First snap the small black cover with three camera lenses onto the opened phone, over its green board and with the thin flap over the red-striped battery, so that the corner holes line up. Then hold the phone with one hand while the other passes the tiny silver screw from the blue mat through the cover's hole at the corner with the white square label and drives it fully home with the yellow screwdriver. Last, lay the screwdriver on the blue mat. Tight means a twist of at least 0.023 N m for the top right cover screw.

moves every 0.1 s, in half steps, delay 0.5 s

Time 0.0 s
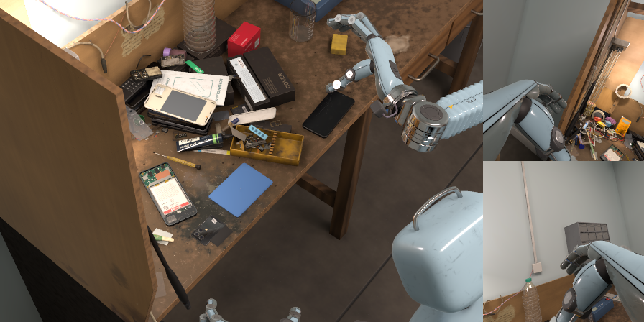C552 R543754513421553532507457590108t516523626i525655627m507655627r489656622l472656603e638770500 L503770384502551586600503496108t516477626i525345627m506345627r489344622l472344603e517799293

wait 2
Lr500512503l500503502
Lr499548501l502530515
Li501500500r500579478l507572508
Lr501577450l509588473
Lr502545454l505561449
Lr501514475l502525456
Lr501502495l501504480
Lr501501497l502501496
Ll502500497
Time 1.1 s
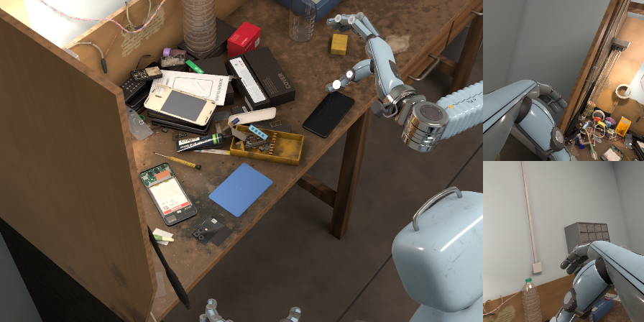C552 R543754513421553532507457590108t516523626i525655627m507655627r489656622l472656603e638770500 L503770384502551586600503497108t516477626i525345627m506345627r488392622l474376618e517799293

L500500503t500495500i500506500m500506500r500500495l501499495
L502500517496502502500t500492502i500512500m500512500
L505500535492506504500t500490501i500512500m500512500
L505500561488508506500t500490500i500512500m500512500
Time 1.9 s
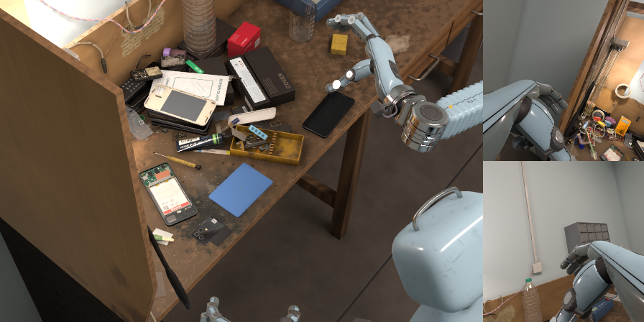C552 R543754513421553532507457590108t516523626i525655627m507655627r489656622l472656603e638770500 L503770385502552585600503496106t516473627i526351628m506351627r491437573l480439564e517798293

L508502589483512509500t500494499i500504499m500504499
L506500569487510507500t500500499i500501500m500501500
L504500547492506507500t500495501i499508501m500508500r500500496l500500497
L502498522t500498500i500502500m500502500r500500499l500501500
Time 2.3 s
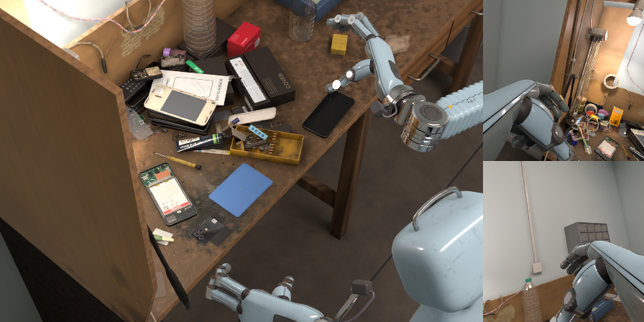C552 R543754513422553532507457590108t516523626i525655627m507655627r489656622l472656603e638770500 L505770401505562578599508487088t516463629i526358628m507358628r491437572l479439563e512784302

R501498498 Lt500492501i500504500m500504500r500500497l500500498
Lt500500499i500497499m500497500r500500502l501500502
hold
hold
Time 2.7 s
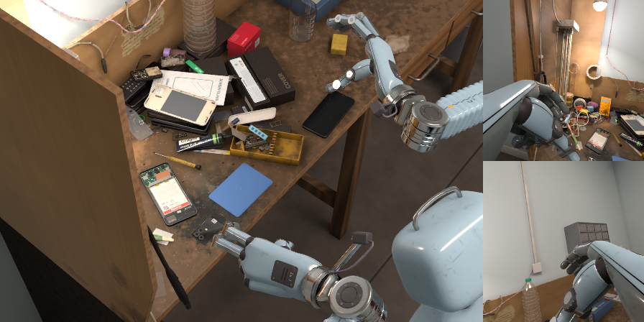C552 R543754513422553532507457590108t516523626i525655627m507655627r489656622l472656603e638769500 L507772420508573568597512477079t516459627i526363627m507363627r491437572l480439563e509770316

hold
hold
L500500503499502502500
L500498510500506503500
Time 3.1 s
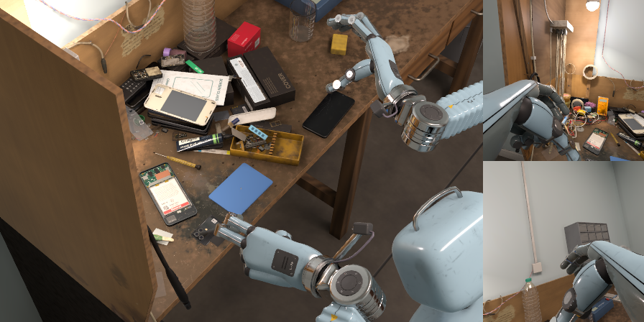C552 R543754513421553532507457590108t516523626i525655627m507655627r489656622l472656603e638769500 L507771423507573568596513476071t516455628i525367628m507367627r491437569l479439561e508768318

L501498518502508504500
L500498526501512506500
L501496531502516507500e504496501
L500496536504518508500e507494498
L500494538504520511500e506494499
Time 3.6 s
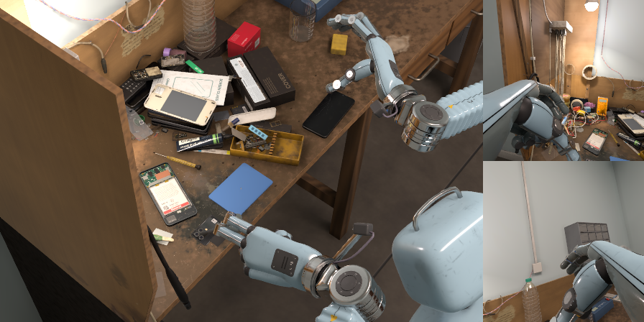C552 R543754513421553532507457590108t516523626i525655627m507655627r489656622l472656603e638769500 L507771423507574567596514475074t516456628i525365627m507365627r491437571l480439563e508768318

L499496543504522514500e503496500
L499496543505524517500e504496498
L499496540505526519500e505496497
L498496537505526519500e507494495
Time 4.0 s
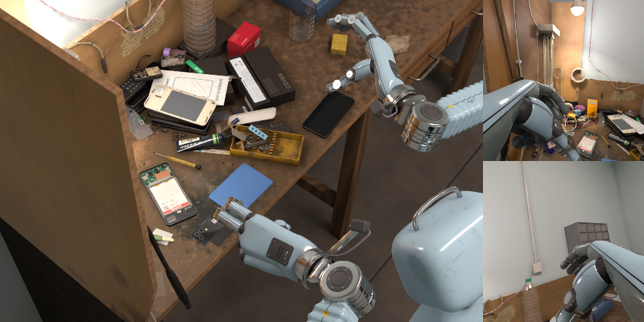C552 R543754513421553532507457590108t516523626i525655627m507655627r489656622l472656603e638770500 L507771430511573567592519465074t516456628i525365627m507365627r491437571l480439563e508767319

L499498533507528521500e509494495
L500500528505530522500e508496493
L498502522504530524500e506498492
L496504515504528524500e508498491
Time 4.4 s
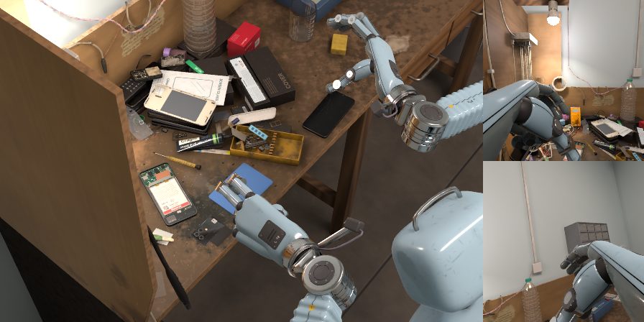C552 R543754513421553532507457590108t516523626i525655627m507655627r489656622l472656603e638770500 L507770439514573567582529450074t516456628i525365627m507365627r491437571l480439563e509766319

L497508507504528524500e509498489
L500510500504528524500e510500488
L501512493504526524500e510500488
L500514487504526521500e510500488
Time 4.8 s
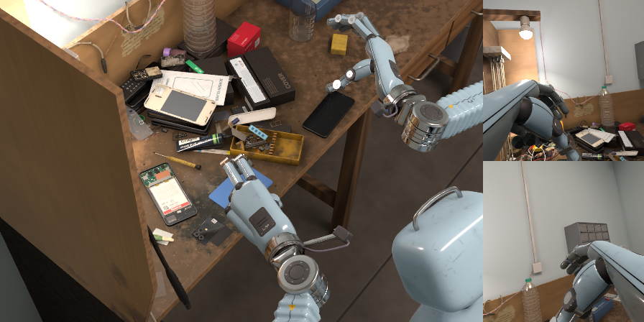C552 R543754513421553532507457590108t516523626i525655627m507655627r489656622l472656603e638769500 L507770446517574565563543435074t516456628i525365627m507365627r491437571l480439563e511764318

L499516482503524518500e508500486
L499516479503522518500e507502488
L503518477502522517500
L503518477500520513500
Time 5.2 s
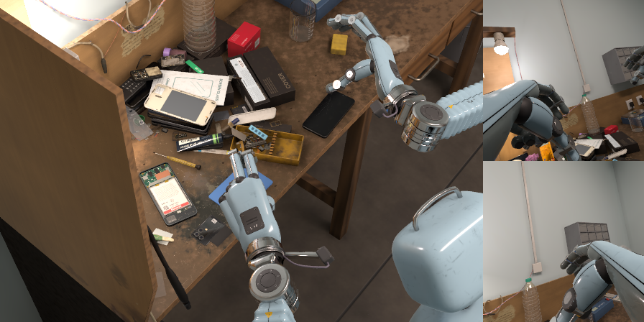C552 R543754513421553532507457590108t516523626i525655627m507655627r489656622l472656603e638770500 L506773448517575564539554425074t516456628i525365627m507365627r491437571l480439563e513764316

L502514476501516511500
L503514477501514508500
L502512481501512506500
L503508487501508506500
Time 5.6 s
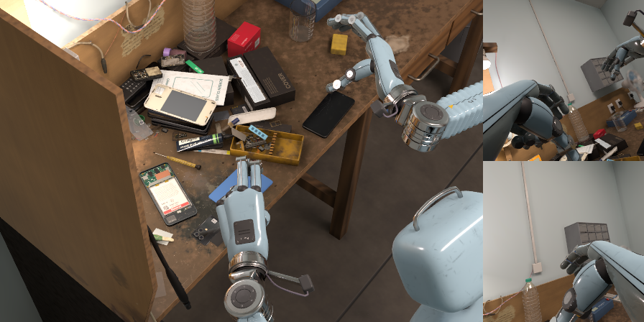C552 R543754513421553532507457590108t516523626i525655627m507655627r489656622l472656603e639769500 L506776443517576563516561422074t516456628i525365627m507365627r491437571l480439563e515764313

L503504490
L502502494499502502500
L501500498500502500500
hold
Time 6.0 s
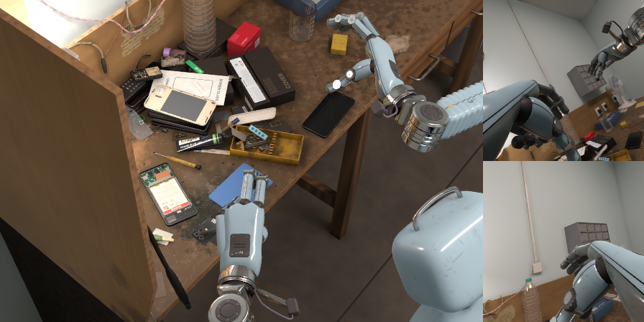C552 R543754513421553532507457590108t516523626i525655627m507655627r489656622l472656603e639769500 L507780438519577561501562422074t516456628i525365627m507365627r491437571l480439563e516765311

hold
hold
hold
hold
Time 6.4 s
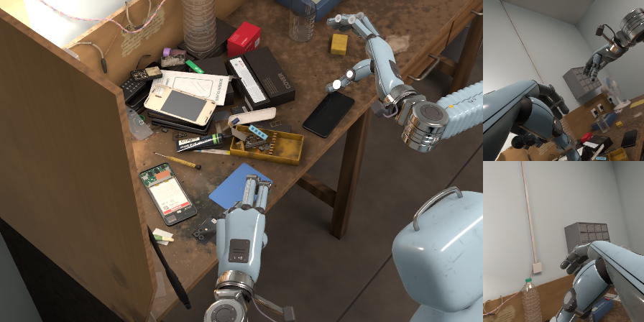C552 R543754513421553532507457590108t516523626i525655627m507655627r489656622l472656603e639769500 L507781437519577561497562422074t516456628i525365627m507365627r491437571l480439563e517765310

L497500500500498500500
L489500501500494500500
L476500504503490500500
L464500507504484498500
L453502511505478497500
L445506515507474495500
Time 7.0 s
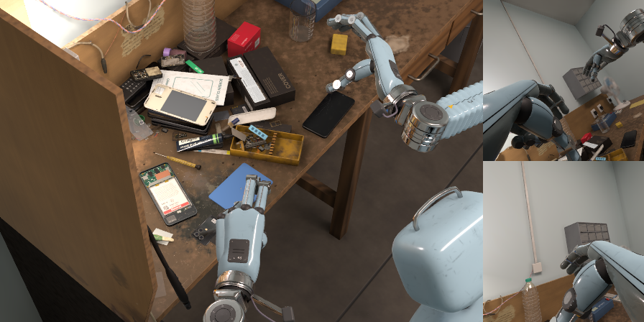C552 R543754513421553532507457590108t516523626i525655627m507655627r489656622l472656603e639769500 L507781437519577561497562422074t516456628i525365627m507365627r491437571l480439563e517765310

L438510517505470494500
L435518520502468491500
L439524525499468492500e447572522
R500500500 L444532532496468489500e444570537
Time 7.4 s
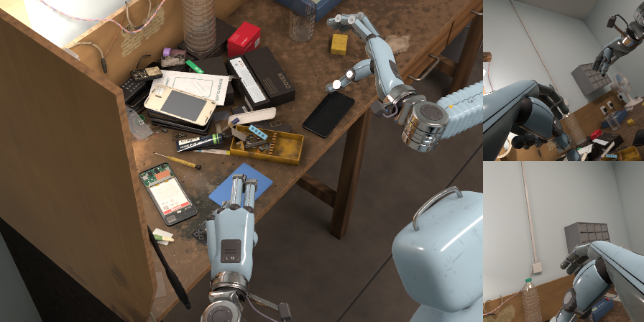C552 R543754513421553532507457590108t516523626i525655627m507655627r489656622l472656603e639769500 L500781438514576564506564423074t516456628i525365627m507365627r491437571l480439563e515767309

L456538536493468489500
L466546539488470490500
L482548542483472489500
L498550544480476489500
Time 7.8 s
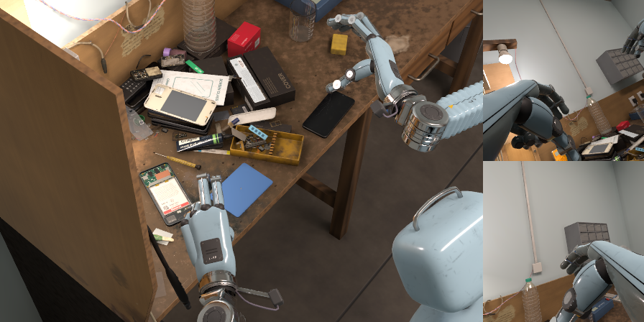C552 R543754513421553532507457590108t516523626i525655627m507655627r489656622l472656603e639769500 L486784442503574568526565428074t516456628i525365627m507365627r491437572l480439563e506780310

L512550543477480494500e460544591
L524546540474482497500e466536596
L535540536474486500500e475522598
L542534531473490502500e482514593
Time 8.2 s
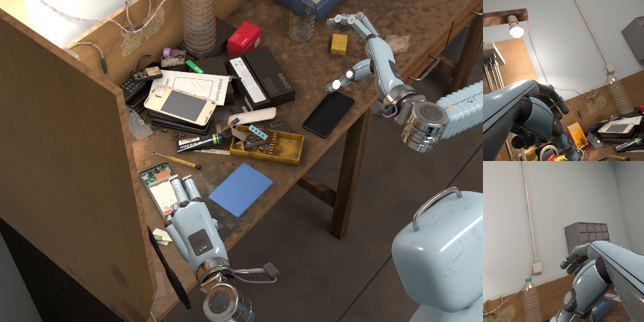C552 R543754513422553532507457590108t516523626i525655627m507655627r489656622l472656603e638769500 L476794450495579562548556432074t516456628i525365627m507365627r491437572l480439563e494795320

L542528524475492503500e490508589
L542520515476492504500e495502580
L538514510479494507500e499498571
L532512508482496506500e501498557
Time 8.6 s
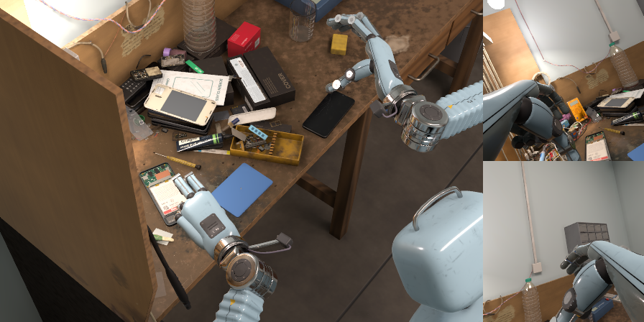C552 R543754513422553532507457590108t516523626i525655627m507655627r489656622l472656603e638769500 L479805458491588546561541432074t516456628i525365627m507365627r491437572l480439563e486804339

L525506504486496504500e502494542
L517502501492498504500e503496528
L508500499496500502500
hold
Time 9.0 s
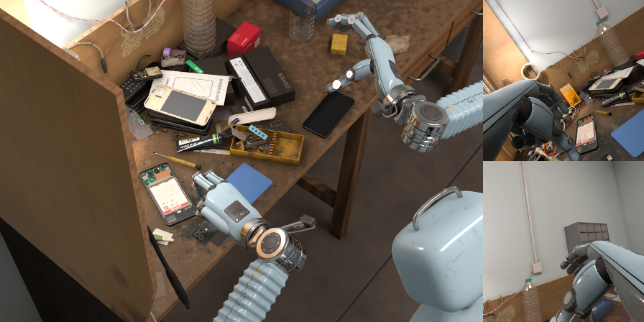C552 R543754513422553532507457590108t516523626i525655627m507655627r489656622l472656603e638769500 L488811462487595528564530430074t516456628i525365627m507365627r491437572l480439563e483806359

hold
hold
hold
L495512503498498499500
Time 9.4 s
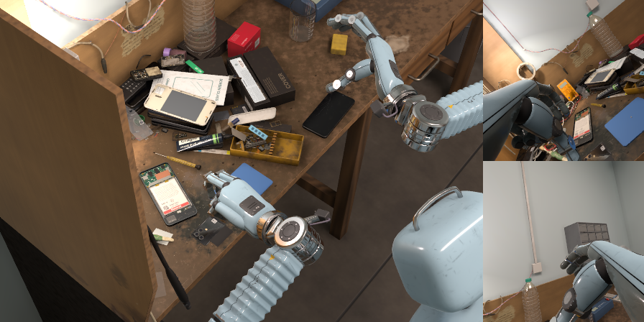C552 R543754513421553532507457590108t516523626i525655627m507655627r489656622l472656603e638769500 L493812463483596520565526429074t516456628i525365627m507365627r491437572l480439563e483806368

L488528508495498496500
L482548513491498492500
L476562517490498490500
L475568518490498490500
L473566517489496491500
L480550515491496492500
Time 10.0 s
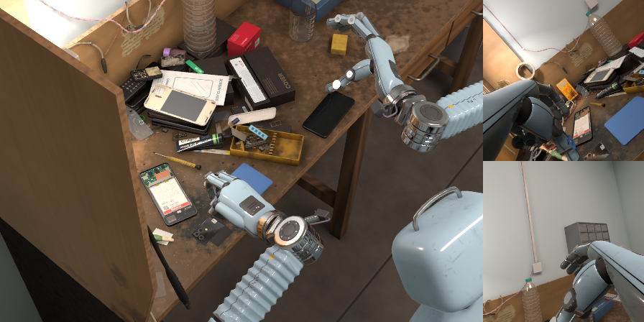C552 R543754513421553532507457590108t516523626i525655627m507655627r489656622l472656603e638770500 L492814463483597519565525429074t516456628i525365627m507365627r491437572l480439563e484806369

L488534508494498495500
L495516503
hold
hold
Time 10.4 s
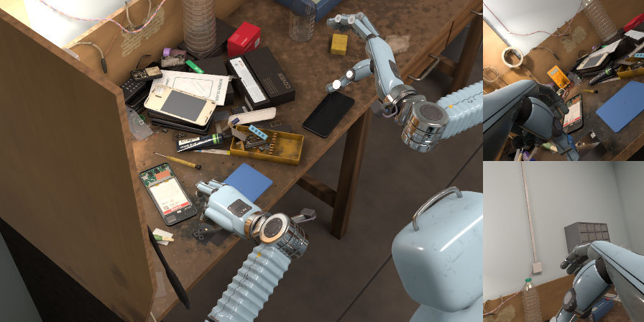C552 R543754513421553532507457590108t516523626i525655627m507655627r489656622l472656603e638770500 L488826466490599511568515428074t516456628i525365627m507365627r491437572l480439563e484812370

hold
hold
hold
hold
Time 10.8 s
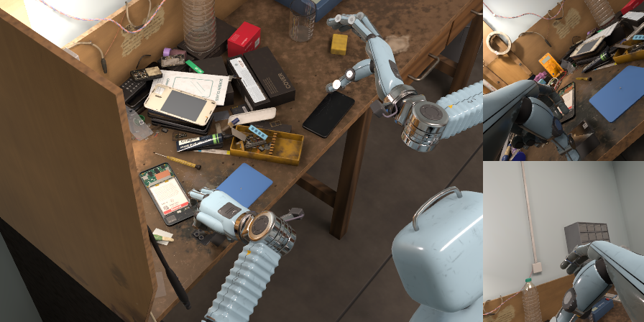C552 R543754513421553532507457590108t516523626i525655627m507655627r489656622l472656603e638770500 L484835468494600506570508429074t516456628i525365627m507365627r491437572l480439563e485815372

L501498498
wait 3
L496506499498500496500
L493514499495500493500
L490524500492500491500
L490530500490500490500e500500500
L493526499492500491500
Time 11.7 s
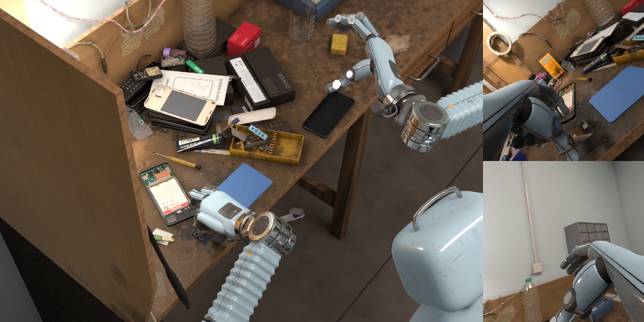C552 R543754513421553532507457590108t516523626i525655627m507655627r489656622l472656603e638770500 L485835468493600506570509429074t516456628i525365627m507365627r491437572l480439563e485815372

L496518499
L500514500498500499500
L500508500
hold
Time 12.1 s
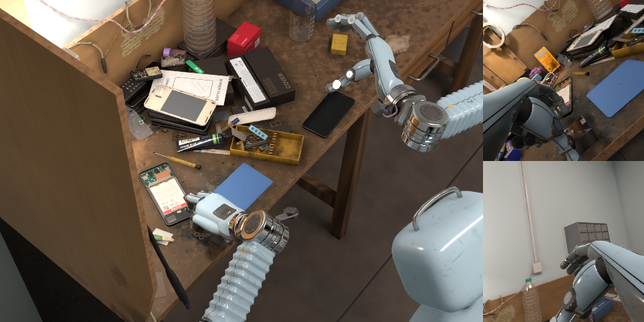C552 R543754513421553532507457590108t516523626i525655627m507655627r489656622l472656603e638770500 L483839468499600501570501429074t516456628i525365627m507365627r491437572l480439563e485816372

Lm500499500
hold
hold
L503502497
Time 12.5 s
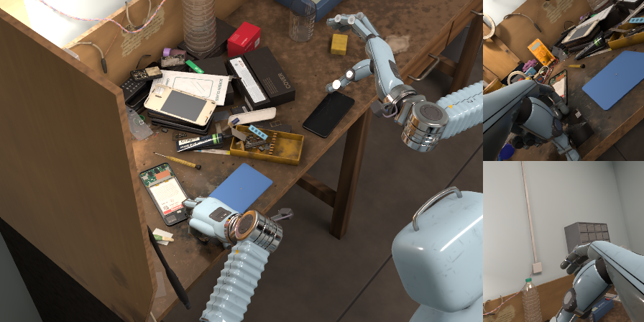C552 R543754513421553532507457590108t516523626i525655627m507655627r489656622l472656603e638770500 L482843468502600498570497429074t516456628i525365627m507365627r491437572l480439563e485816372

L507502495
L510502490i501500501
L516502487
L517502485
L517502485
L518502487
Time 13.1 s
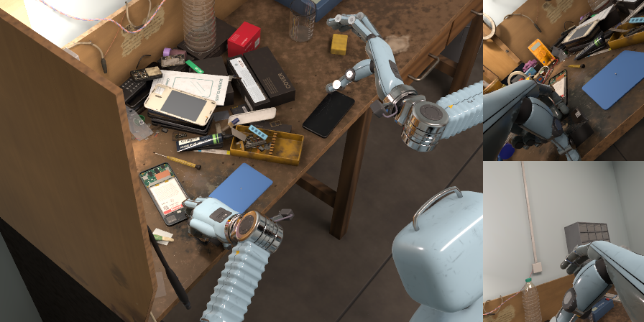C552 R543754513421553532507457590108t516523626i525655627m507655627r489656622l472656603e638770500 L483843468502600498570498429075t516456628i525365627m507364627r491437572l480439563e485817371

L516502487i499502500
L513502490i499503500
L509502492
hold
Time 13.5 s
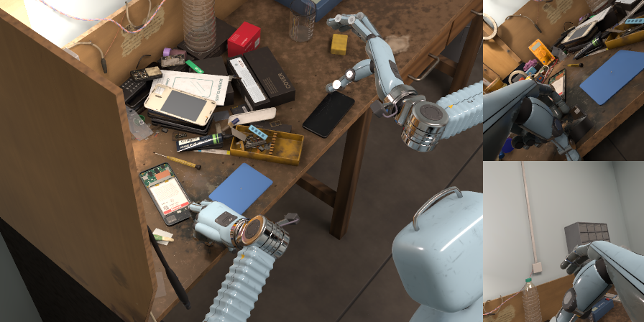C552 R543754513421553532507457590108t516523626i525655627m507655627r489656622l472656603e638770500 L486843465502600499570498429076t516456628i526363627m507364627r491437572l480439563e485817370

L503502497
hold
Lm500501501
hold
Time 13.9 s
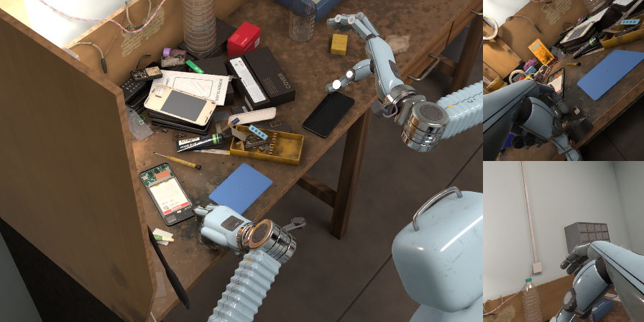C552 R543754513421553532507457590108t516523626i525655627m507655627r489656622l472656603e638770500 L489843463502600499570498429075t516456628i525364627m507364627r491437572l480439563e485817369

Lt500501500i500503501m500503501
L500504500502500501500
L499504502505500504500m500503500
L496506502508500506500
L495508503508500509500t500499500
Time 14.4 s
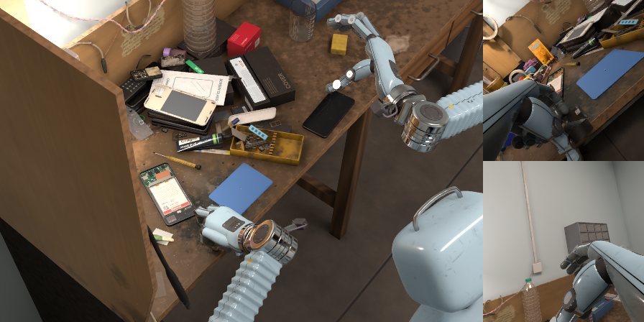C552 R543754513421553532507457590108t516523626i525655627m507655627r489656622l472656603e638770500 L489843462502600499570498429075t516456628i525365627m507364627r491437572l480439563e484817369

L496508502508500509500i501499500m500499500
L499506502506500505500i501498499
hold
L499502502500500500500i500498500
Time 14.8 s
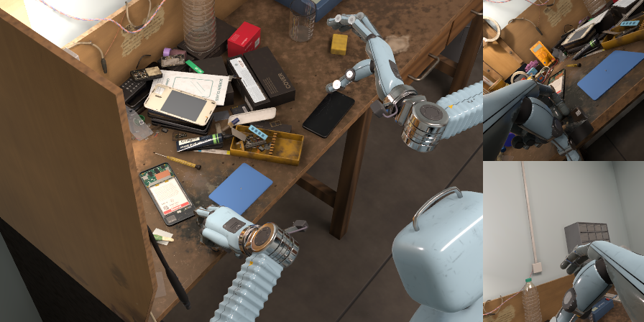C552 R543754513421553532507457590108t516523626i525655627m507655627r489656622l472656603e638770500 L489843463499600502570502429073t516457628i525368628m507366628r491437572l480439563e485818368

hold
hold
Lt500495500i499505500m500505500
hold
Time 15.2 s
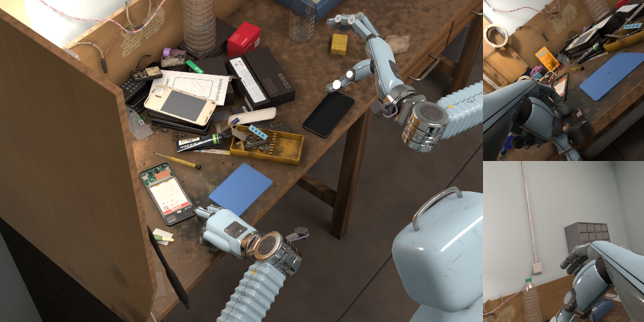C552 R543754513421553532507457590108t516523626i525655627m507655627r489656622l472656603e638770500 L488844464494600507570510429073t516456628i526367627m507366627r491437572l480439563e485820366

Lt500495500i500505500
Lt500495500i500505500m500505500
Lt500495500i500505500m500505500
Lt500499500i500505500m500501500
Lt500499500i500501500
Lr499500498l501500499
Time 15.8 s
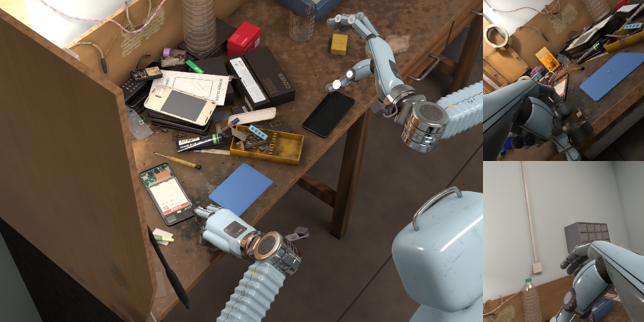C552 R543754513421553532507457590108t516523626i525655627m507655627r489656622l472656603e638770500 L487844464493600507570510429067t516452628i525369627m507369627r491437572l480439563e485820366

Ll501500498
Lr500500497l500500497
Lr500500498
hold
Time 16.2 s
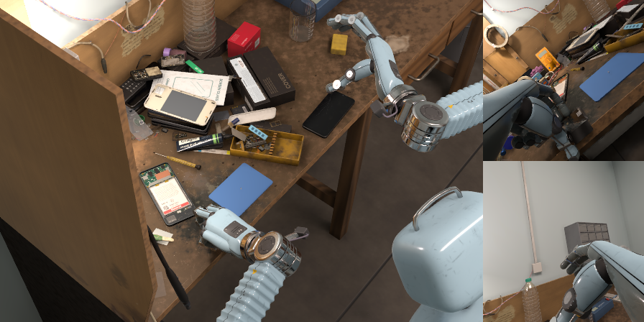C552 R543754513421553532507457590108t516523626i525655627m507655627r489656622l472656603e638770500 L487844464493600507570510429061t516449628i526372627m507371627r491437572l480439563e485820366

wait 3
L501500498
hold
L500498500
hold
L500496500
L500494500
L500492500
L500488500
L497482500
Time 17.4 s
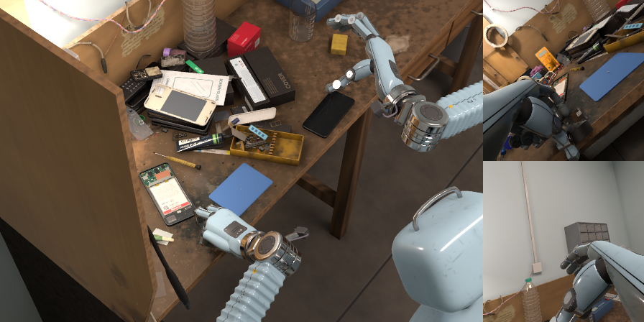C552 R543754513421553532507457590108t516523626i525655627m507655627r489656622l472656603e638770500 L487844464494600507570509429061t516449628i526371627m507371627r491437569l479439560e485820366

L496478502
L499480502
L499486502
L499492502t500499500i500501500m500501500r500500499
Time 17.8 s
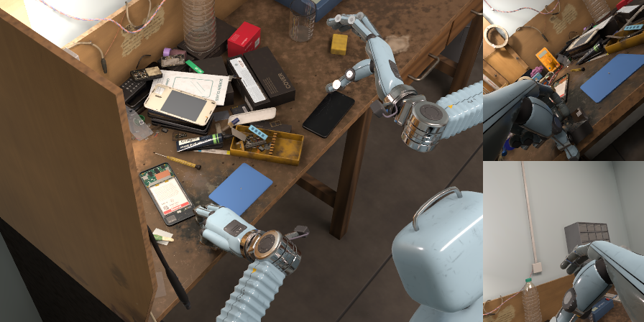C552 R543754513421553532507457590108t516523626i525655627m507655627r489656622l472656603e638770500 L487843464494600507570509429061t516449628i526371627m507371627r491437569l479439560e485820367

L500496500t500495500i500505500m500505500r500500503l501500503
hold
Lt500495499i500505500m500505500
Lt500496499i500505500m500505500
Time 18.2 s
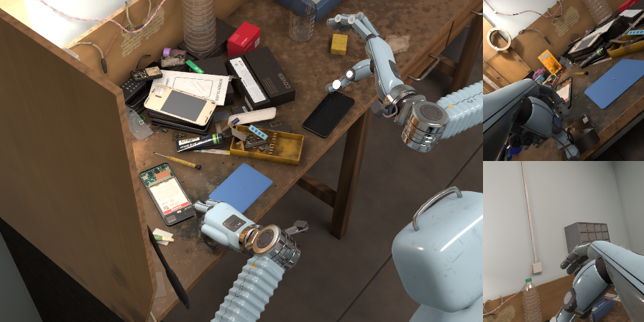C552 R543754513421553532507457590108t516523626i525655627m507655627r489656622l472656603e638770500 L487839464494600507570509429060t516448628i526372627m507372627r491437569l479439560e484818367

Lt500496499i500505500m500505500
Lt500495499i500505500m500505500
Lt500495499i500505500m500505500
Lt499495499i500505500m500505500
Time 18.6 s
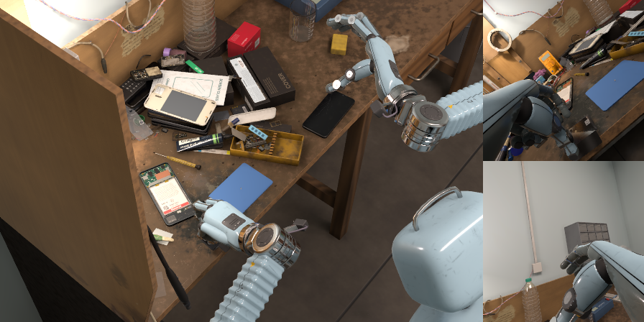C552 R543754513421553532507457590108t516523626i525655627m507655627r489656622l472656603e638770500 L487838464494600507570509429051t516444628i526377627m507376627r491437571l479439562e484817368

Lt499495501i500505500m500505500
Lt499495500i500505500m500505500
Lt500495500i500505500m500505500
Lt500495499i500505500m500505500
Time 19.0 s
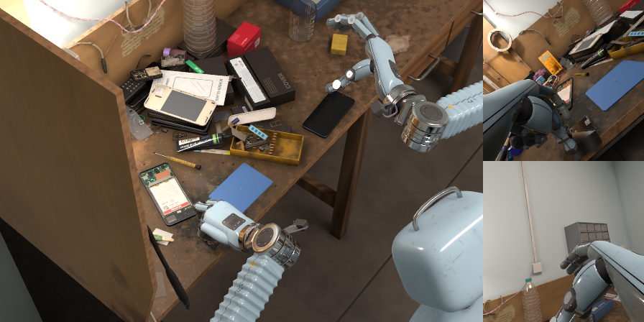C552 R543754513421553532507457590108t516523626i525655627m507655627r489656622l472656603e638770500 L487838464494600507570509429038t517437627i526382627m507382627r491437572l479439563e484817368

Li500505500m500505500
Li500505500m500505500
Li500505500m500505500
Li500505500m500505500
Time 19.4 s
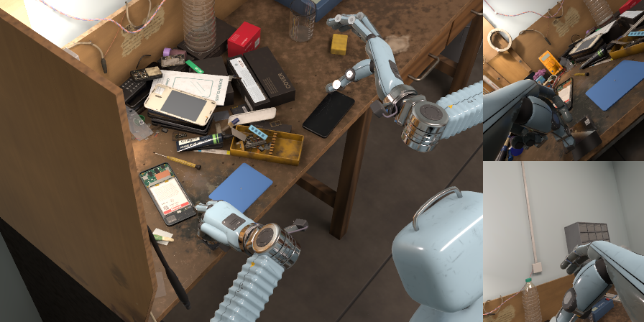C552 R543754513421553532507457590108t516523626i525655627m507655627r489656622l472656603e638770500 L487838464494600507570509429026t516430627i526389627m506388627r491437572l479439563e484817368

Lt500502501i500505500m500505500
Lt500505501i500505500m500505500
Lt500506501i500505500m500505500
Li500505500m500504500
